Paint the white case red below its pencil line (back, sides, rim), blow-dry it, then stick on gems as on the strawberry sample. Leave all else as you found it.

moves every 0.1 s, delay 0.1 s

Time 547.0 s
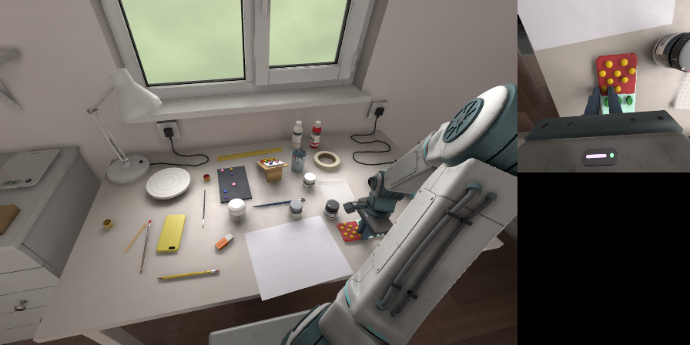C543 R585665355500600501482500598014e569536304 E489542

R500493500
hold
hold
hold
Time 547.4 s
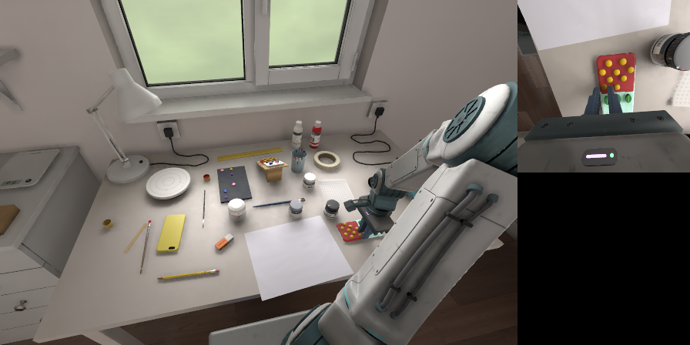C543 R585663355500600500482500598014e568535303 E489542

R500500500500500500494
hold
hold
hold
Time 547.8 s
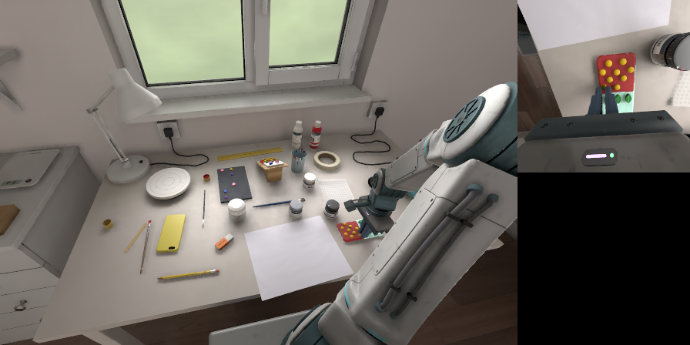C543 R585663355500600500482500598006e568535303 E489542

R500502500500500500494
R500503500
R500504500
R500504500
